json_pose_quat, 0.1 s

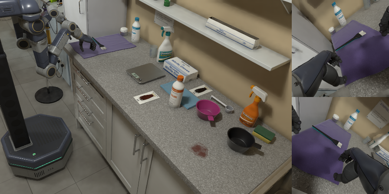R 438 -73 962, 5 9 -99, 100 0 6, 48, tips 15 16 124, 21 78 126, 4 81 125, -13 82 122, -28 80 109. L 435 130 962, 5 -8 -100, -100 0 -5, 49, tips 15 -17 124, 21 -81 126, 4 -81 125, -12 -82 122, -27 -80 109. Base. Camera -212 -1511 1797, 52 59 -62, 80 -59 10
{"right": {"position": [0.438, -0.073, 0.962], "rotation": [0.013, -0.705, -0.707, -0.052], "gripper": 0.048, "thumb": [0.015, 0.016, 0.124], "index": [0.021, 0.078, 0.126], "middle": [0.004, 0.081, 0.125], "ring": [-0.013, 0.082, 0.122], "little": [-0.028, 0.080, 0.109]}, "left": {"position": [0.435, 0.130, 0.962], "rotation": [0.013, 0.707, -0.705, 0.047], "gripper": 0.049, "thumb": [0.015, -0.017, 0.124], "index": [0.021, -0.081, 0.126], "middle": [0.004, -0.081, 0.125], "ring": [-0.012, -0.082, 0.122], "little": [-0.027, -0.080, 0.109]}, "base": [0.000, 0.000, 0.000]}

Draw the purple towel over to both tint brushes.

{"right": {"position": [0.436, -0.073, 0.960], "rotation": [0.017, -0.705, -0.707, -0.049], "gripper": 0.042, "thumb": [0.015, 0.019, 0.124], "index": [0.021, 0.074, 0.126], "middle": [0.004, 0.076, 0.125], "ring": [-0.013, 0.077, 0.122], "little": [-0.028, 0.076, 0.109]}, "left": {"position": [0.437, 0.126, 0.960], "rotation": [0.012, 0.707, -0.705, 0.050], "gripper": 0.041, "thumb": [0.015, -0.019, 0.124], "index": [0.021, -0.076, 0.126], "middle": [0.004, -0.076, 0.125], "ring": [-0.012, -0.077, 0.122], "little": [-0.027, -0.076, 0.109]}}
